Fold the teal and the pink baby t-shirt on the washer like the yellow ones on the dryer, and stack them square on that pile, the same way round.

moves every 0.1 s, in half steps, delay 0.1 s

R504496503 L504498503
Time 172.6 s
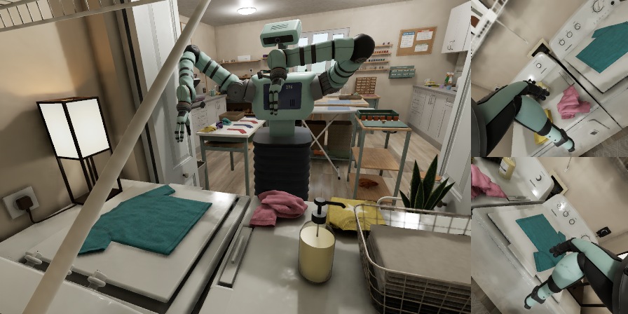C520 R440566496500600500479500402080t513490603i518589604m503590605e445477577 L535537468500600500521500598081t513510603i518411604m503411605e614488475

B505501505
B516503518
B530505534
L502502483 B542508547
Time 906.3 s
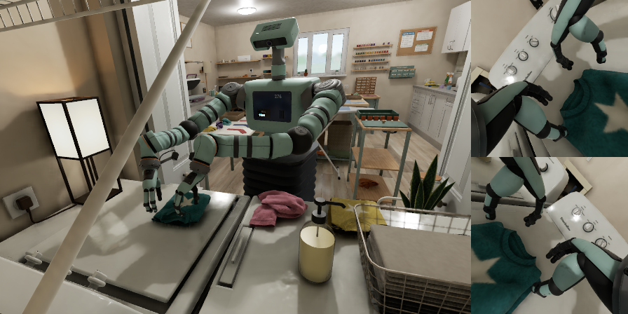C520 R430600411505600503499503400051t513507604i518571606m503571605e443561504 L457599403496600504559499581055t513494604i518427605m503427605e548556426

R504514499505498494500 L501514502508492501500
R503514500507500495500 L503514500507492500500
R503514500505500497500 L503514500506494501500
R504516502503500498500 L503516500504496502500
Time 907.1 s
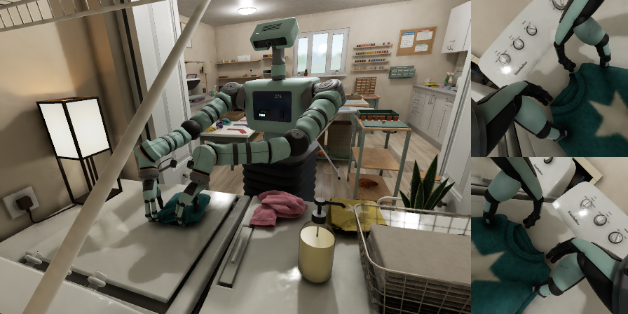C520 R430608411510599509500509400051t513507604i518571606m503571605e447560499 L457608404495599511553493585055t513494604i518427605m503427605e546559429

R504512502 L504514502
hold
hold
R502496503
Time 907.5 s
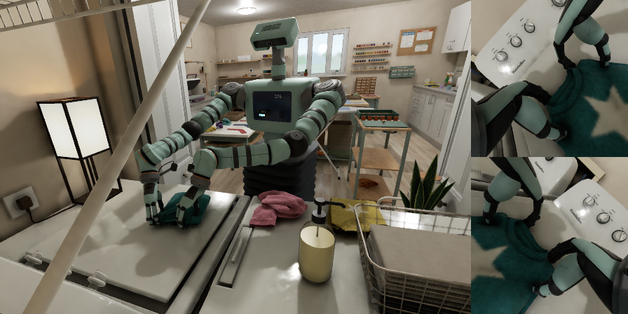C520 R430611411510599509500509400051t513507604i518571606m503571605e448560499 L457610404495599511553493585055t513494604i518427605m503427605e546560430

hold
hold
L503498500
hold
R505496504
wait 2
R502496503
hold
R502498503 L504498502
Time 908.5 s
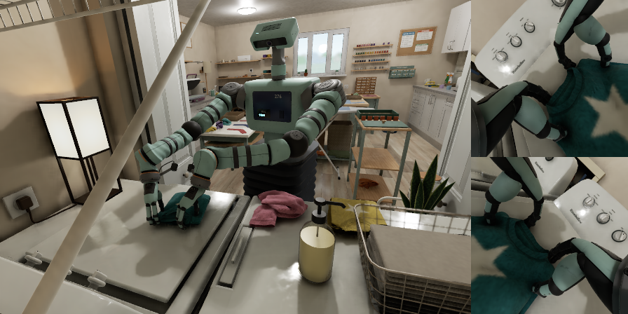C520 R430611411510599509500509400051t513507604i518571606m503571605e448561499 L457611404495599511553493585055t513494604i518427605m503427605e546560430

R502500503 L502500503
R505502504 L502504503
R505504504 L502504503
R504504502 L504504502
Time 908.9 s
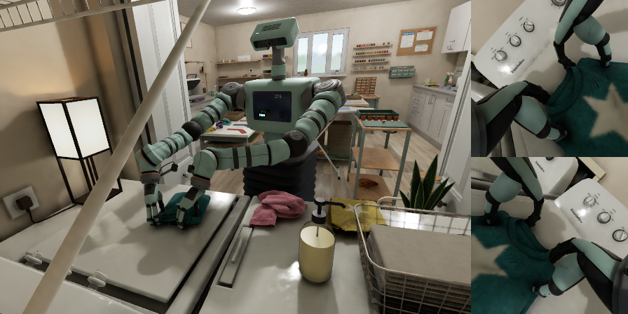C520 R430612411510599509500509400051t513507604i518571606m503571605e448561500 L457612404495599511553493585055t513494604i518427605m503427605e546560430

R502504503 L503504500
R502504503 L503504500t500501500
hold
L501504502
R502506503 Lm500500501
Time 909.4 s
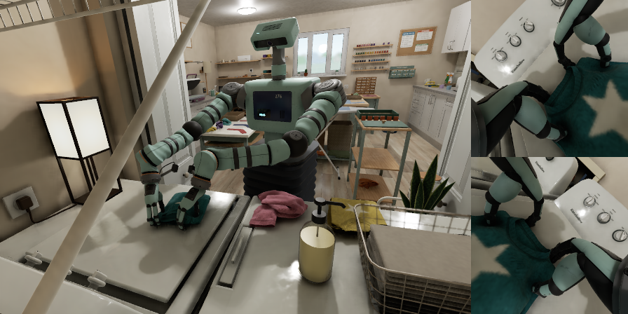C520 R430612411510599508500508400051t513507604i518571606m503571605e449561499 L457612404494599510553494585055t513495604i518427605m503427604e546560430

hold
R502504503 L503506500
Rt500501501
Lm500499502
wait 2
Rt501500500 Lm500498501
R502504503t500502500i500496500m500495501 L504506502503500498500t500495500i500505500m500505500
R502504503503500500500t500502499 L505504504505500497500
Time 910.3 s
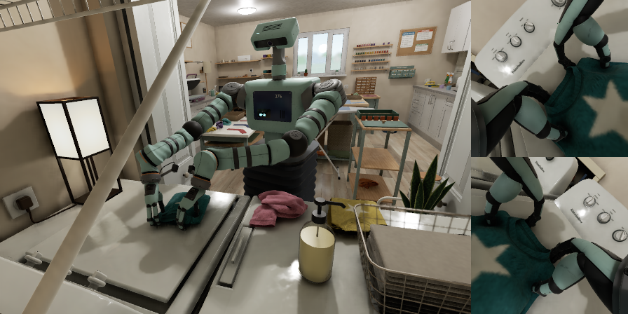C520 R430612411510599508500508400051t512508605i518571606m503571605e449561499 L457612404494599510553495585055t513495604i518427605m503428605e545560430

R502504506504500499500m500495500 Lt500495500i500505500
R503504508506500498500t500503500i500495500m500495500 L505504504506500498500t500495500i500505500
R503504508507500500500t500505500i500494500m500495500 L505502507506500498500t500495500i500505500m500505500
R503502508m500495500 L505502507505500497500i500505500
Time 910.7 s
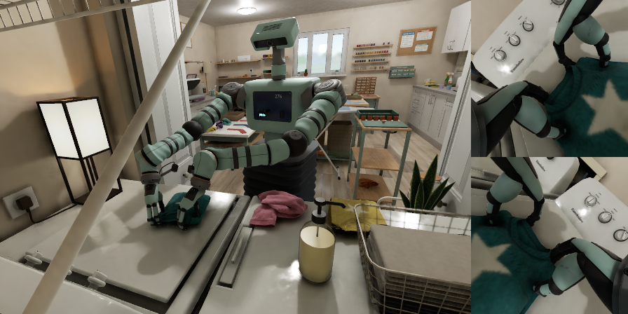C520 R430612412510599510500510400045t512509604i518567606m503568605e449561499 L457612404496599512553492585047t513490604i518433605m503429605e545560430

R501502509504500499500t500505500i500493500 L505502504505500497500t500496500i500505500m500505501
R500502507506500498500t501505500i500493500m500496501 L505502504505500497500t500496500i500505500
R502502506507500500500i500493500m500496501 L503504505506500498500t500496500i500505500m500504501
R505502507t500505500i500493500m500496501 L505504507506500498500t500496500i500505500m500504501
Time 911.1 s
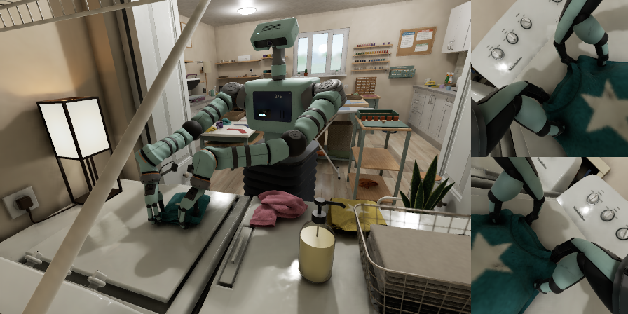C520 R430612412510599513500513401035t512514605i518559606m503563604e449560498 L457612405498599514553489584038t513486604i518439605m504433605e545560431

R503502508504500499500t500505500i500493500m500496501 L505502507505500497500t500496500i500505500
R503502508504500499500t500505500i500492499m500496500 L505502507505500497500t500496500i500505500m500504501
R502502506506500501500t500506500i500492499m500496500 L503502505505500497500t499496500i500505500m500504500
R502502506506500501500i500493499m500496500 L505502504505500497500t499496500i500506500m500505500
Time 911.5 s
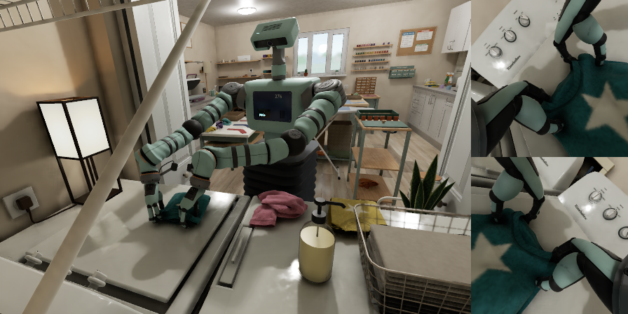C520 R430612413510598516501516401024t513518605i518551606m503558605e449559497 L458612406499599517552486584029t513482605i518445605m504436605e544559431

R503502508504500499500t500506500i500494500m500496501 L506502505506500498500t500495500i500506500
R503502508504500499500t500507500i500494500m500496501 L505502507506500498500t500495500i500506500m500504501
R502500506504500499500t500507500i500493499m500496501 Lt500495500i500506500m500503501
Rt500508499i499493498m500496500 Lt500495500i500507500m500503501
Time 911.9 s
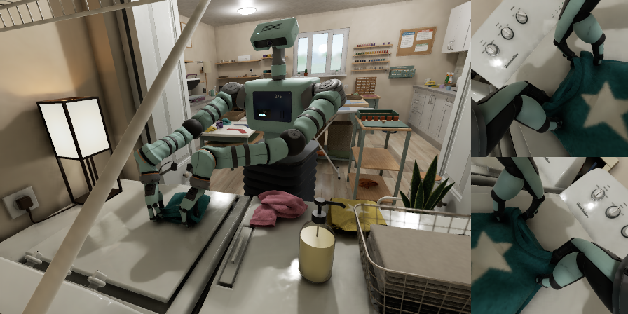C520 R430612414510598519501519402014t513522605i518545606m503552605e450558496 L458612406501598520552482583019t513478605i518451606m504442604e544559431

Rt499504499m500495500 Lt500494500i500507499m500504501
R502502503i499497499m500495500 L504502502t500494500i500508498m500504501
Rm500495500 Lt500493500m500504501
Rm500495500 L504502502t500497499i499505498m500504500
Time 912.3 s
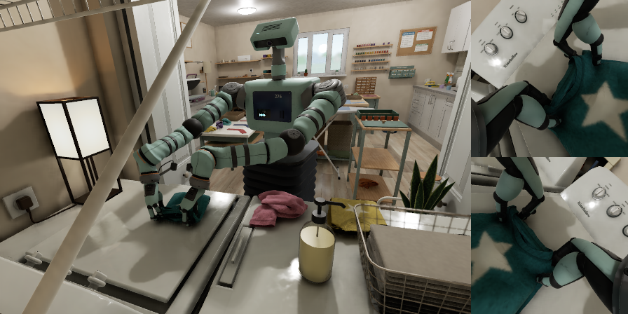C520 R430612414510597520501520402010t513522605i518542606m503547605e450557496 L458612407501598521552482583010t513475605i519457606m504447605e544559431

Rm500494499 Li499503499m500505500
Rm500494499 Lm500505500
Rm500494499 Li499501500m500505500
Rt501515497i499492497m501497498 Lm500505500
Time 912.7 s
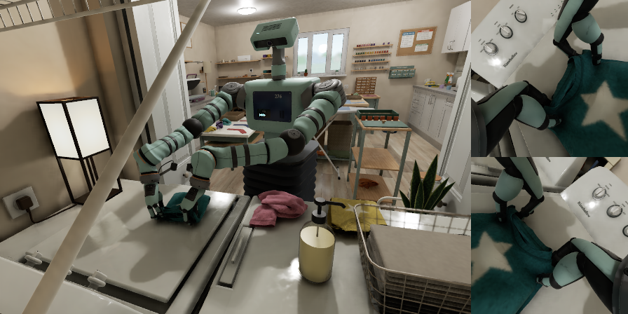C520 R430612414510597520501520402008t513522605i518542606m503543606e450557496 L458612407501598521552481583007t513475605i519458606m504453605e544559431

Rt502524493i498486494m501494496 Lm500505500
Rt503531489i498482491m501492495 Lm500505500
Rt502530488i497483491 Lm500506499
Ri497483491m500491495 Lt501489497i499507497m500502498
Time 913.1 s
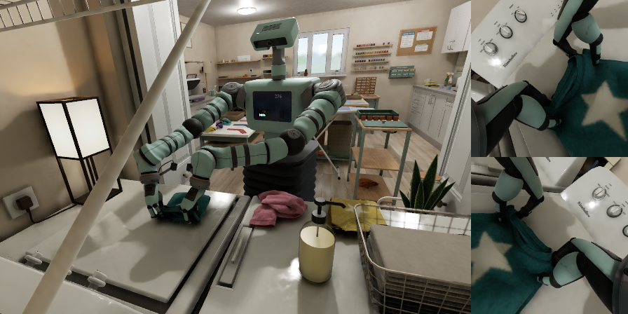C520 R430612414510597520501520402004t513524605i518540605m504542605e450557496 L458612407501598521552481583005t513475605i518458606m504458606e544559431

Lt502479493i498513494m500505496
Lt503471488i498518491m501507495
Li497515492
Rm503491495 Lm500507496
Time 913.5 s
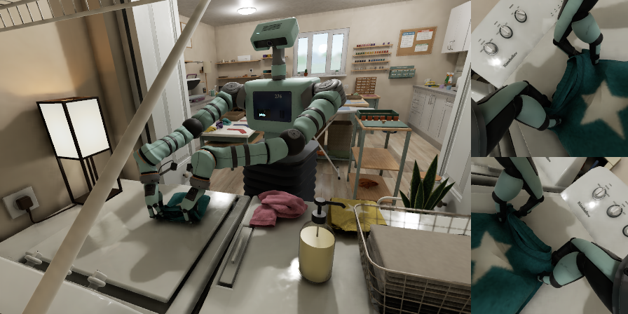C520 R430612414510597520501520402004t513525605i518540605m501542605e450557496 L458612407501598521552481583001t513474605i520462604m504459605e544559431

hold
hold
hold
Rm500490495
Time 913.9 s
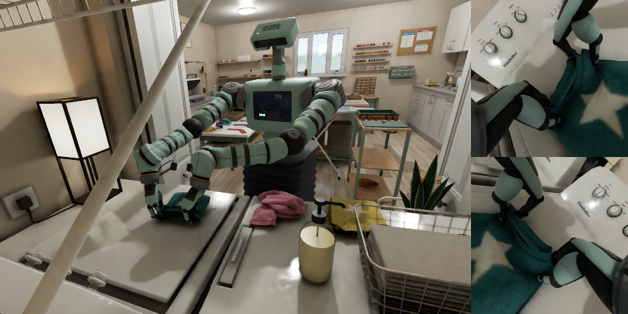C520 R430612414510597520501520402004t513525605i518540605m504542606e450557496 L458612407501598521552481583001t513473605i518460605m503459605e544559431

hold
hold
hold
L503502500
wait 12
R502496503 L503496500
R503490505498500501500 L503490500497500500500
R503484505497500502500 L504484502496500501500
R503478505494500502500 L503478505494500502500
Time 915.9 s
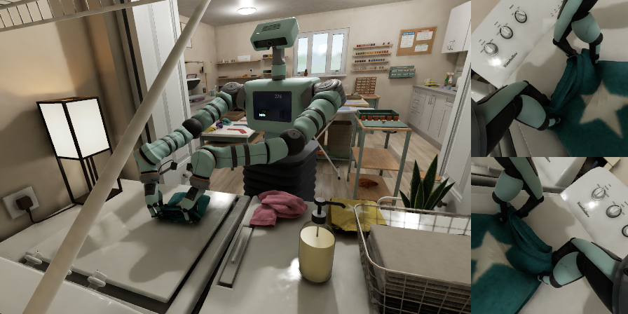C520 R430611414510597520501520402003t513525605i518540605m504542606e449558497 L458612407501598521552482583001t513473605i518460605m503460604e544559431

R505474507494500502500 L505474507494500502500i497517491
R506472508494500502500 L505472507494500502500
R506474508494500502500 L506472508494500502500
R504474509494500502500 L504472509494500502500t503473489m501507497
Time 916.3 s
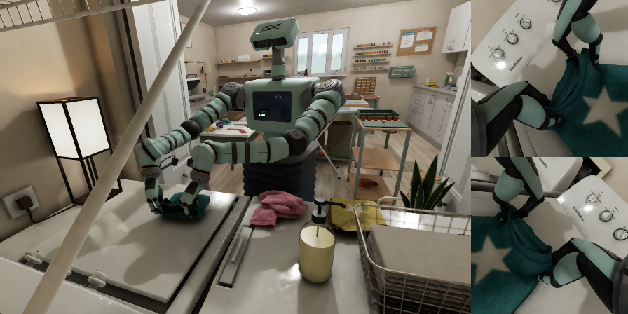C520 R431607415508598516500516401003t513525605i518540605m504541606e446560501 L459607407500599516552486584000t513472605i518460605m503460604e546559429

R505472511494500502500 L504474509494500502500
R505472511493500500500 L506474508494500502500
R505474511493500500500 L507474510494500502500t503473488m502507496
R505476511496500501500 L505476511494500502500
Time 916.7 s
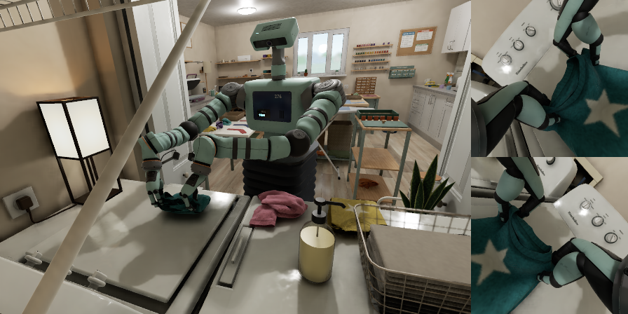C520 R431601417507599511500511401003t513525605i518540605m504541606e443562506 L459602409499599512552491585000t513472605i518459605m502461605e547559428

R505478511496500501500 L505480511496500501500
R505480511496500501500 L505482511496500501500
R505484511496500501500 L505484511496500501500
R504488509 L506486508
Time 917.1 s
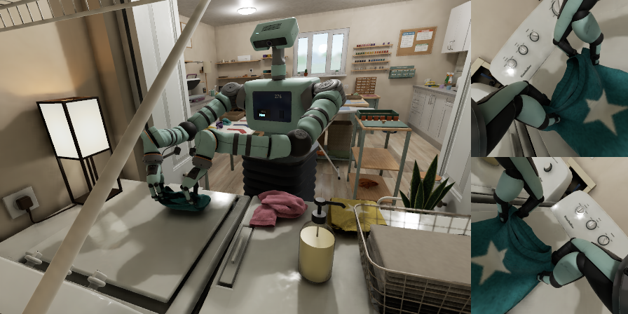C520 R432597419506600507500507400003t513525605i518540605m504541606e441563510 L459597411498600508552495585000t512472605i519459605m502461605e548558427

R503492505498500501500 L503490505498500501500
hold
hold
hold
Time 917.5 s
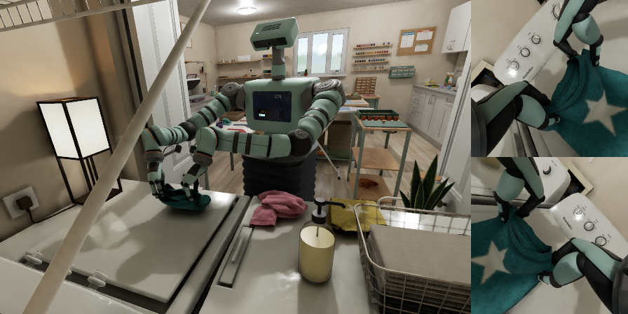C520 R432596420506600505500505400003t513525605i518540605m504541606e440564511 L460596412497600506552496585000t512472605i519459605m502461605e548558427

hold
R503490505498500501500 L505490504498500501500
R506482508496498501500 L507484510
R506478513496498501500 L508478514496500501500
R508476514496500501500 L508476514494500502500
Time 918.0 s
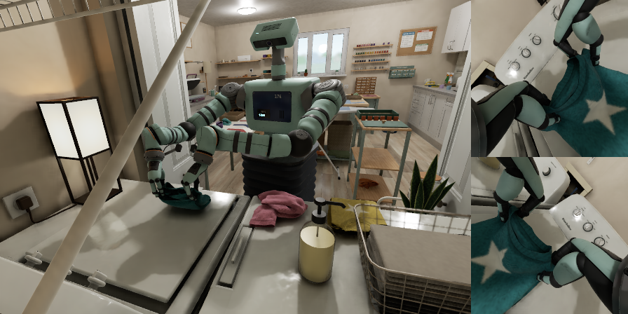C520 R432595420506600504500504400003t513525605i518540605m504541606e439564513 L460595413497600505552497585000t512472605i519459605m502461605e549559427

R507472517494500502500 L509474516494500502500
R508470519492500503500 L511472519494500502500
R509470520494500502500 L511470522494500502500e501492494
R509470523493498500500 L510470525492500503500
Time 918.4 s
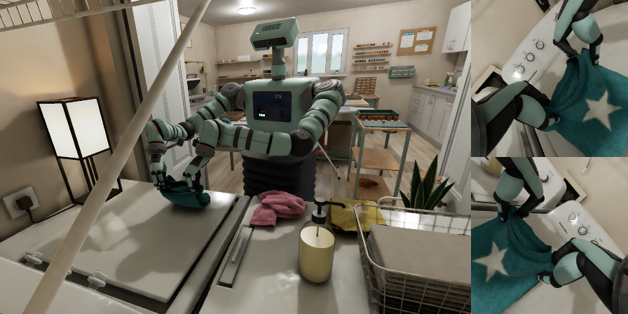C520 R433589423504600499500499400003t513525605i518541605m504541606e437565517 L461590416495600501552502585000t512472605i519459605m502461605e549559426

R510470525491498501500 L510470525491500501500
R511472526492500503500 L513470525493500500500
R512472524494500502500 L511474526494500502500
R512476524493500500500 L510476525492500503500
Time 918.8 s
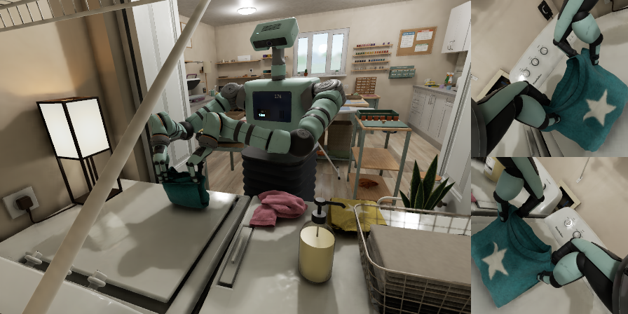C520 R435584428502600493501493400003t513525605i518541605m504542606e434565523 L463584421494600495552507585000t512472605i519459605m502461605e549558426

R512480524494500502500 L511478522494502502500
R511480522494500502500 L511480522494500502500t503473489i496518491
R508482519496500501500 L510484518496500501500
R508486514 L508488514497500500500
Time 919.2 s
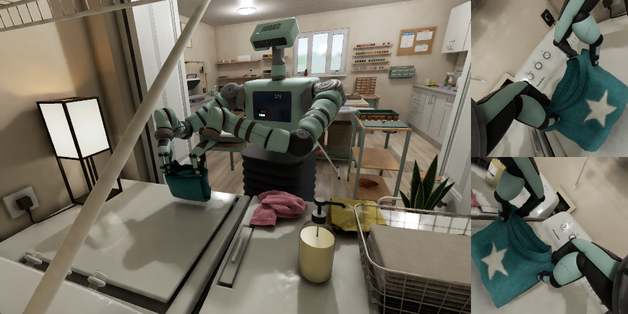C520 R437579433501599488500488401003t513525605i518541605m504542606e433566529 L465579426492599490552513584000t512471605i519459605m502461605e549558426

R506492508 L506492508497500500500
R504496502 Lt504473488m502508496
hold
R503498500498500501500
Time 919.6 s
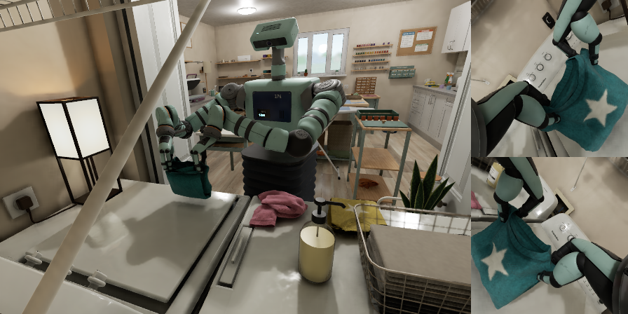C520 R437578435501599488501488401003t513525605i518541605m504542606e432566530 L465578428492599488552514584000t512471605i519460605m503460605e549559427

hold
hold
hold
hold
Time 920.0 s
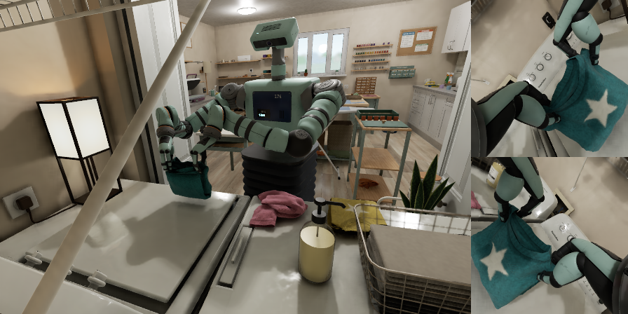C520 R437578435501599487501487401003t513525605i518541605m504542606e432566531 L465578427493599488552514584000t513471605i519460605m506460605e549559427

hold
hold
hold
hold
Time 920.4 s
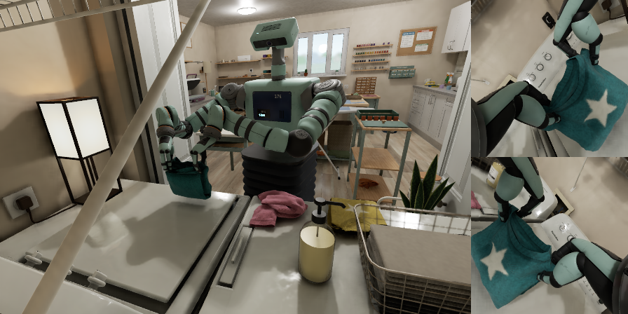C520 R437578435501599487501487401003t513525605i518541605m504542606e432566531 L465578427493599488552514584000t513471605i519460605m506460605e549559427

hold
hold
hold
hold
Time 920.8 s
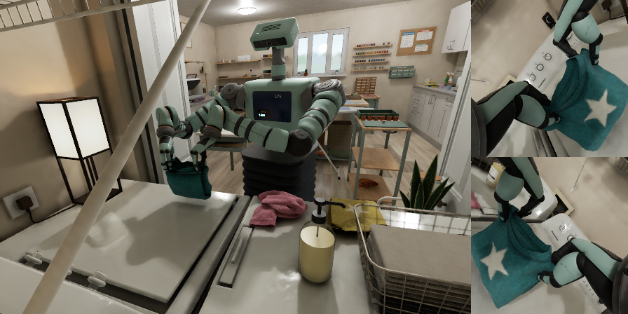C520 R437578435501599487501487401003t513525605i518541605m504542606e432566531 L465578427493599488552514584000t513471605i519460605m506460605e549559427

hold
hold
R503488500 L504488502
R504480499 L506480501
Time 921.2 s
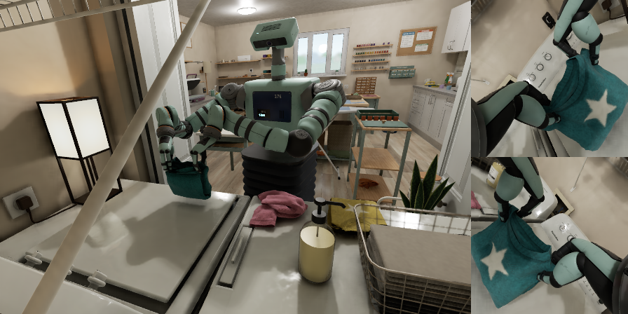C520 R437578435501599487501487401003t513525605i518541605m504542606e432566531 L465578427493599488552514584000t513471605i519460605m506460605e549559427

R507474500497500500500 L507476500498500501500
R507472500 L507472500
R508468497 L509468499497500502500
R509466496498500501500 L510466498
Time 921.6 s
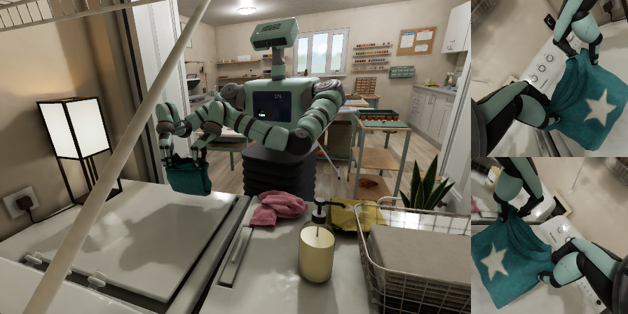C520 R438574435501599486500486401003t513526605i518541605m504542606e431564530 L466574427492599487552515584000t513471605i519460605m506460605e548557426

R514466495496500501500 L514466495498500501500
R515464494 L515466494498500501500e503484490
R517464493 L517466493
R519466492498500501500 L519466492
